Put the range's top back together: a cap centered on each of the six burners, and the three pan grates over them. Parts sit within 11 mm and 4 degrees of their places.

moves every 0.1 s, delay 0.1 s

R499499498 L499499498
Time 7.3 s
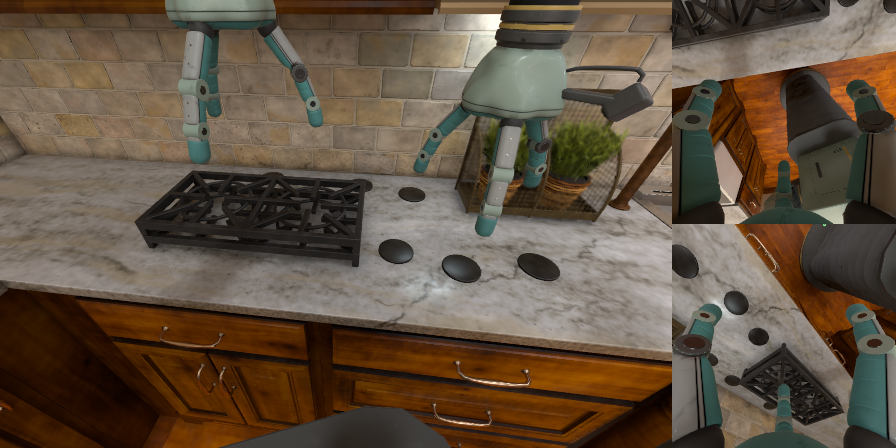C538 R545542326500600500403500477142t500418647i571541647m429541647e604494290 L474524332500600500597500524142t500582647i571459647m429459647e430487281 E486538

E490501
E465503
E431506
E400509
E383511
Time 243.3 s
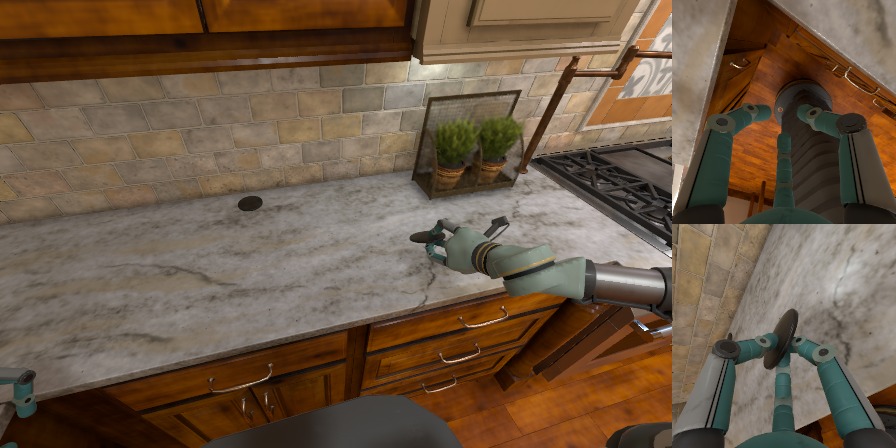C541 R558613366473553580517585450001t500484646i504502645m494502645e636564286 L390609274500600500528500596035t500526647i522488647m478487647e358549214 E486541

B500452500
B500449500
B500446500
B500443500
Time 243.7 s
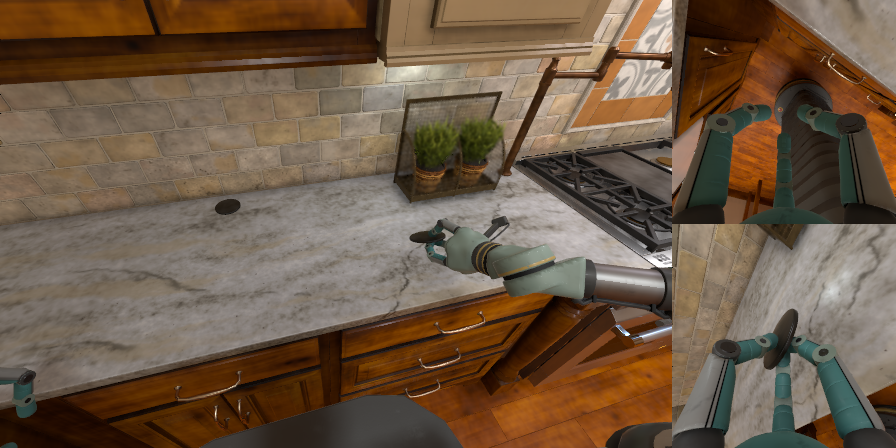C541 R558613366473553580517585450001t500484646i504502645m494502645e637564286 L390609274500600500528500596035t500526647i522488647m478487647e358549214 E486541

B500440500
B499438500
B499437500
B500435500
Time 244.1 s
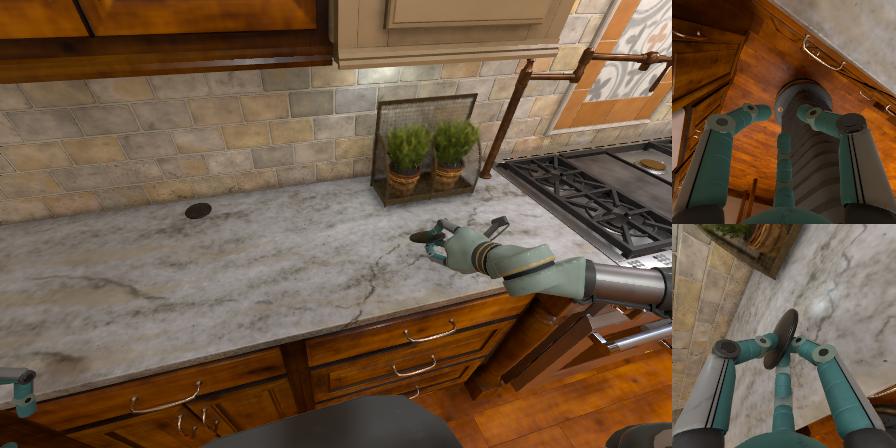C541 R558613366473553580517585450001t500484646i504502645m494502645e637564286 L390609274500600500528500596035t500526647i522488647m478487647e358549214 E486541

B500433500
B500430500
B500429500
B500427500
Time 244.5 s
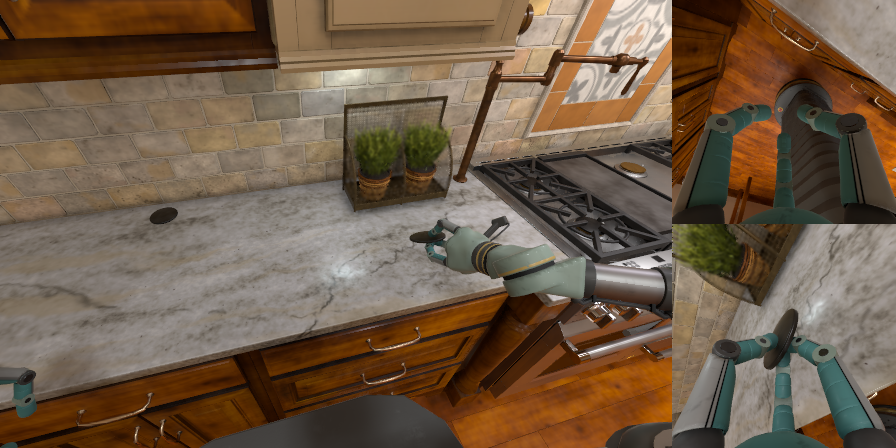C541 R558613366473553580517585450001t500484646i504502645m494502645e637564286 L390609274500600500528500596035t500526647i522488647m478487647e359549214 E486541

B500426500
B499425500
B499425500
B499424500
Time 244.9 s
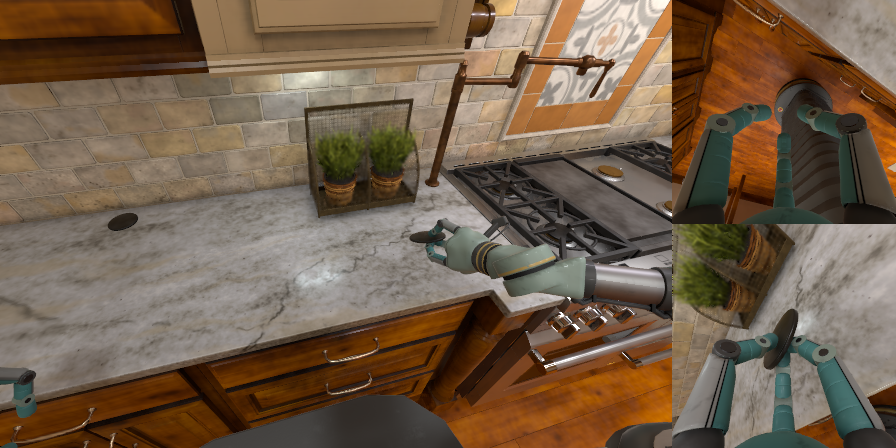C541 R558613366473553580517585450001t500484646i504502645m494502645e637564286 L390609274500600500528500596035t500526647i522488647m478487647e359549214 E486541

B500423500
B500423500
B500423500
B500423500
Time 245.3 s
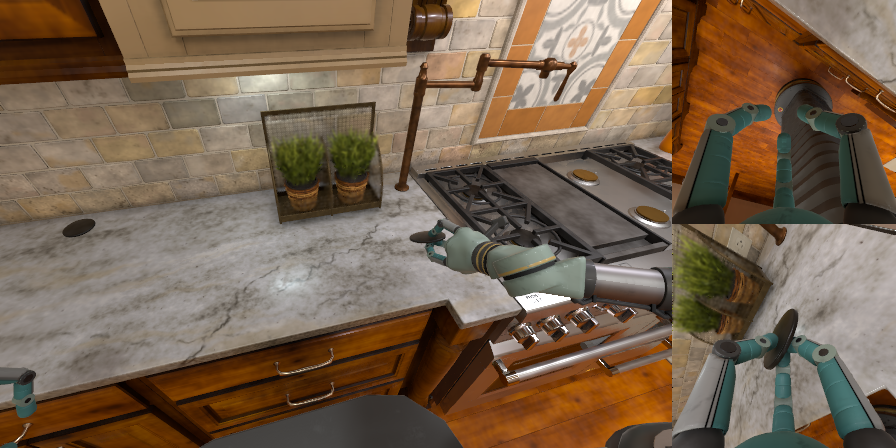C541 R558613366473553580517585450001t500484646i504502645m494502645e637564286 L390609274500600500528500596035t500526647i522488647m478487647e359549214 E486541

B500423500
B500423500
B499423500
B499424500
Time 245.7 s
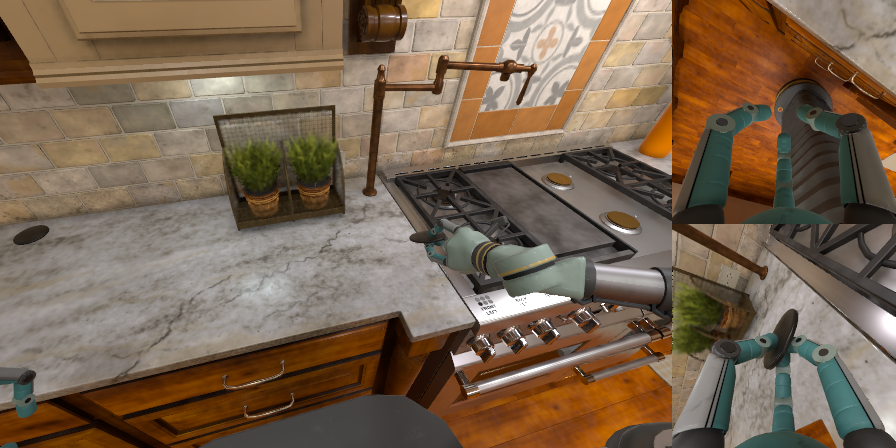C541 R558613366473553580517585450001t500484646i504502645m494502645e637564286 L390609274500600500528500596035t500526647i522488647m478487647e359549214 E486541

B499426500
B500427500
B500428500
B500429500
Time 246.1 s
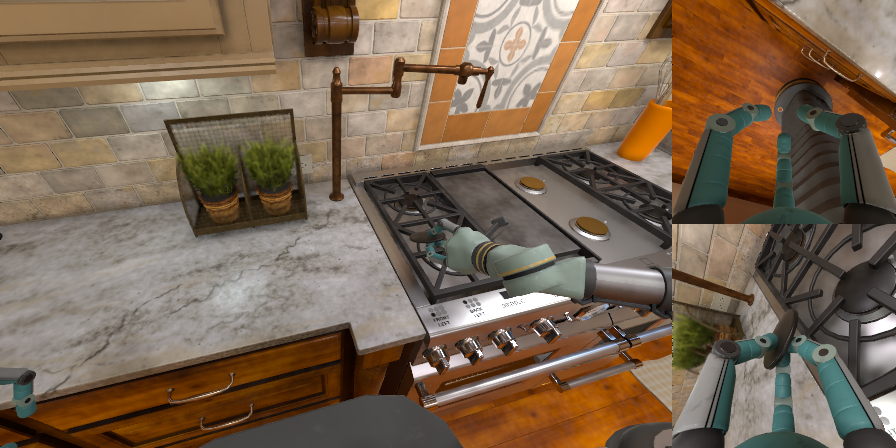C541 R558613366472553580517585450001t500484646i504502645m494502645e637564286 L390609274500600500528500596035t500526647i522488647m478487647e358549214 E486541

B500431500
B500432500
B500434500
B499436500
